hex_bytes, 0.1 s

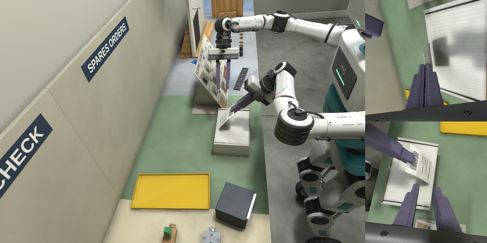R 92 652 881, -9 87 -49, -98 0 18, 27. L 127 709 784, -68 72 14, 71 69 -14, 0. Base. Camera 891, -10 69 72, 99 14 0

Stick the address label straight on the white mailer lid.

800800800800800800C9C7FB844821800800800FFF800800800
